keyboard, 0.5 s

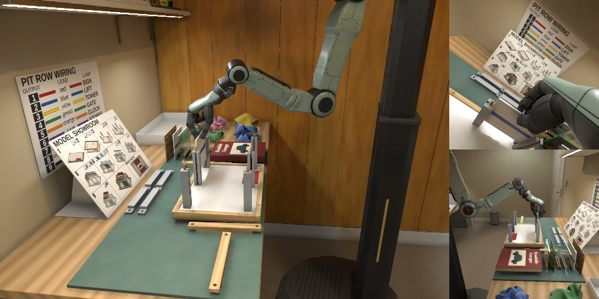R -99 371 1135, -6 100 0, -99 -6 16, 0, tips 20 49 148, 31 66 149, 9 66 149, -13 51 67. Base. Camera 581, -1 36 93, 100 3 0

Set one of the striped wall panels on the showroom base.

> a1 f36 w1
